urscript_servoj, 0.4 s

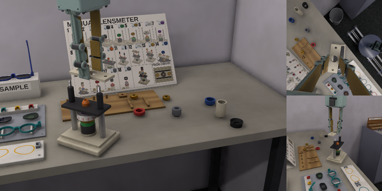R joints -26 31 109 0 38 -79, 674 311 228, 2 1 -100, -96 -27 -2, 43. Torso joints 203. Base. Camera 194 -435 547, 61 67 -42, 74 -67 -1
servoj([-0.4514, 0.5464, 1.9110, -0.0059, 0.6626, -1.3850])
rq_move(193)
set_torso([0.203])
set_base([0.000, 0.000, 0.0000])

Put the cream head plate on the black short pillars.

servoj([-0.4681, 0.5354, 1.9597, -0.0048, 0.6432, -1.4492])
rq_move(206)
set_base([0.000, 0.000, 0.0003])
